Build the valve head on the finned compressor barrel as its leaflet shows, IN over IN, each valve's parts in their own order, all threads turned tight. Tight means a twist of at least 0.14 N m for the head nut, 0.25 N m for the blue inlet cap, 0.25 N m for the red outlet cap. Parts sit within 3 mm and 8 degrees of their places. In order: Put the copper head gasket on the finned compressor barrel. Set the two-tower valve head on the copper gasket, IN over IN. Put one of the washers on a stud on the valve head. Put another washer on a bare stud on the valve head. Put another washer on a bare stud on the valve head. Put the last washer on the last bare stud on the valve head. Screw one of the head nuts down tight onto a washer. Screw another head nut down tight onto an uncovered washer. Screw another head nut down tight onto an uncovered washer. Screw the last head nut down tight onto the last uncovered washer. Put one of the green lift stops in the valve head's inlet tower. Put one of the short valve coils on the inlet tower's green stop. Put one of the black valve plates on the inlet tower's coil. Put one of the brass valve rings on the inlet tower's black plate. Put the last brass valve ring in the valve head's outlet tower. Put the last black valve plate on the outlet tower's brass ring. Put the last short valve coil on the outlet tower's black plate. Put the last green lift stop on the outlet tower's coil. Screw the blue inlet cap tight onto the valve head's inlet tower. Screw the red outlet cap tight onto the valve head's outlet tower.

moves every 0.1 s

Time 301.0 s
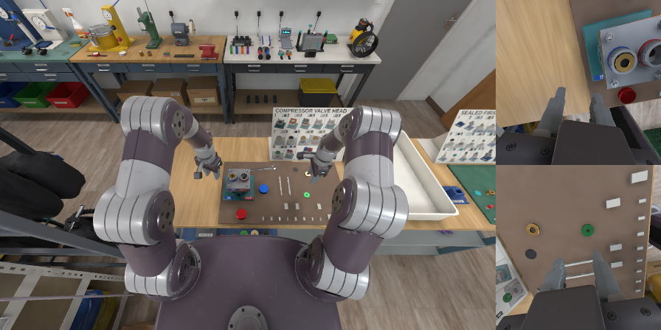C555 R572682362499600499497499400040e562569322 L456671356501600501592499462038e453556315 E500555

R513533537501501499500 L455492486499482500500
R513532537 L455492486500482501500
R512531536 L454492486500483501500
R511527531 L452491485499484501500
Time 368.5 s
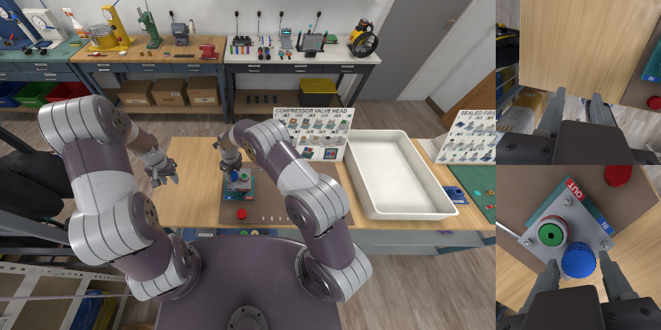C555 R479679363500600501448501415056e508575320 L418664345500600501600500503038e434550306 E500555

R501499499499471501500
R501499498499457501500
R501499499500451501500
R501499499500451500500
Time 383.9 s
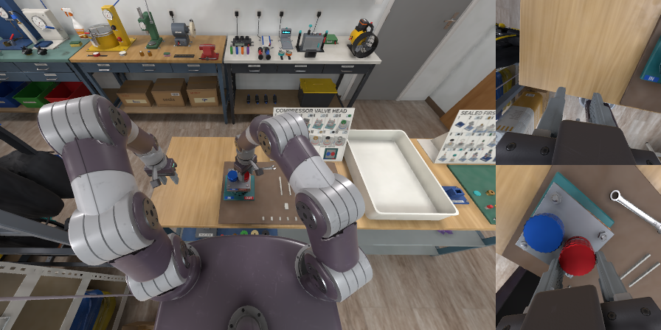C555 R495679362500600500567500574049e517570320 L418664345500600501600500503038e434550306 E500555

R499500497500528500500
R500500498500510500500
hold
hold
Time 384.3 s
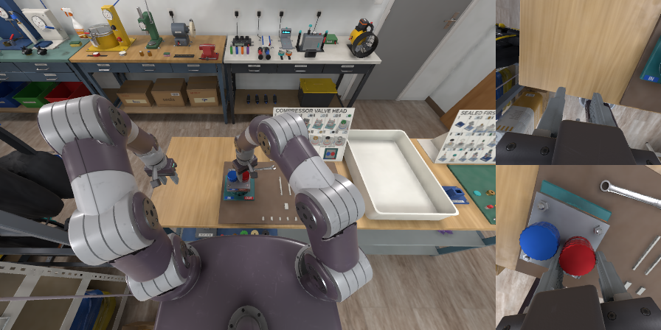C555 R494679361499600500584500555049e516570320 L418664345500600501600500503038e434550306 E500555

R501500499500494500510
R502500500500486500505
R503499501500472500500
R503499501500459500500
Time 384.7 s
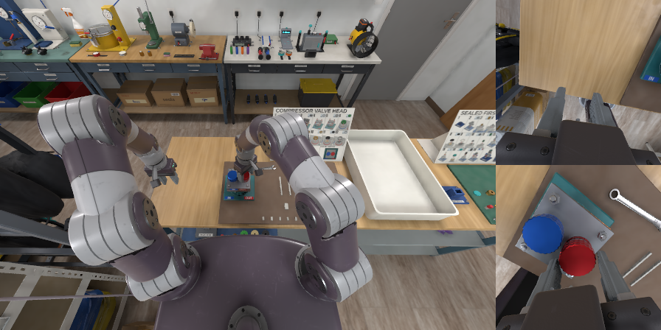C555 R495679362500600500562500578054e517570320 L418664345500600501600500503038e434550306 E500555

R503499502500453500500
R503499503500453501500
R502499503500454501500
R501499503501453500500
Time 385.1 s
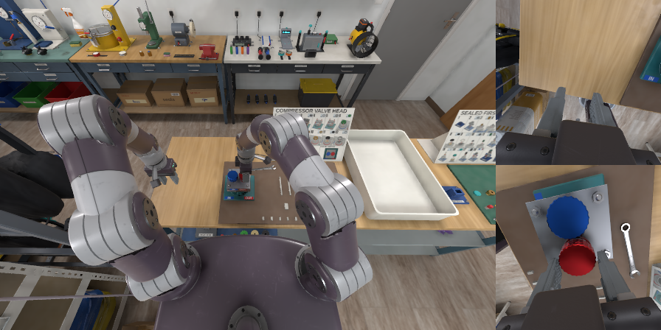C555 R495679363500600499495501600054e517571321 L418664345500600501600500503038e434550305 E500555

R500499503501452500500
R499499502500453501500
R499499502500453501500
R499499502500456500500
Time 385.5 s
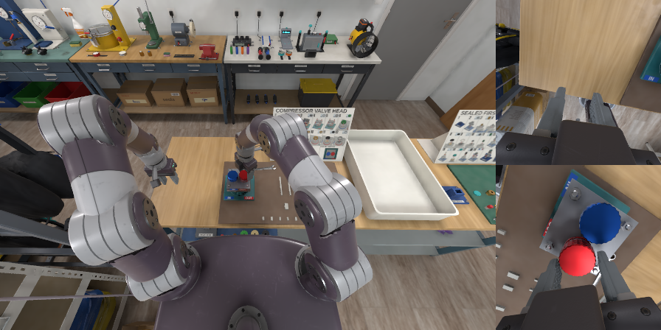C555 R495679365500600499437500577054e517572321 L418664345500600501600500503038e434550306 E500555

R500499501500473500500
hold
hold
hold
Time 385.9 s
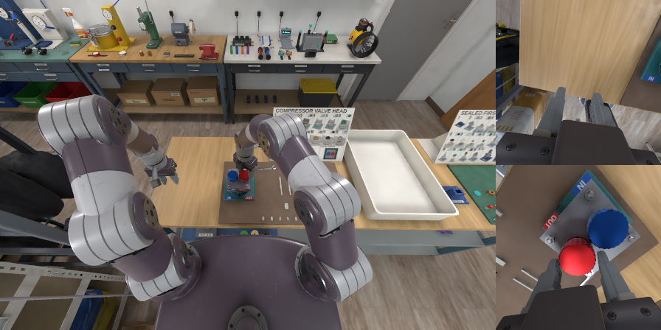C555 R494679365500600499420501560054e516572322 L418664345500600501600500503038e434550305 E500555

R501499498501506500487
R501499498501514500500
R502499497500528500500
R503499496500541500500
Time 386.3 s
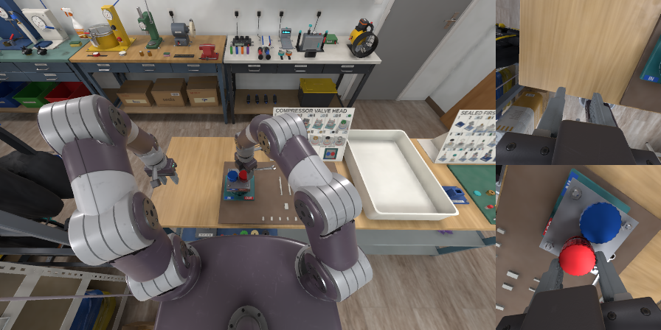C555 R495679364500600500443500582049e516572321 L418664345500600501600500503038e434550305 E500555

R502499496500546500491
R502499495500547500500
R501499495500547500500
R500499495500547500500
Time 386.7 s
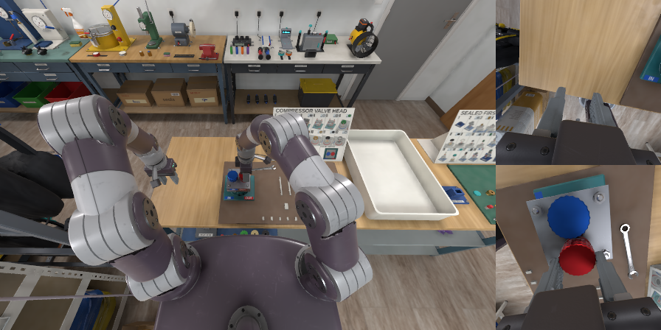C555 R495679363499600500511500599049e517571321 L418664345500600501600500503038e434550305 E500555

R500499495500548500500
R499499496500548500500
R498499496500547499500
R498499497500543499500
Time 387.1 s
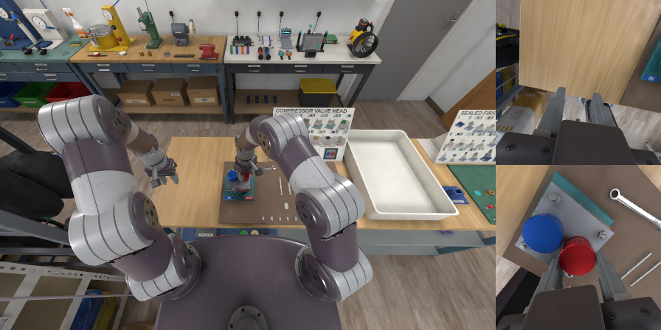C555 R494679362500600500574500567049e516570320 L418664345500600501600500503038e434550306 E500555

R499499498500527500500
hold
hold
hold
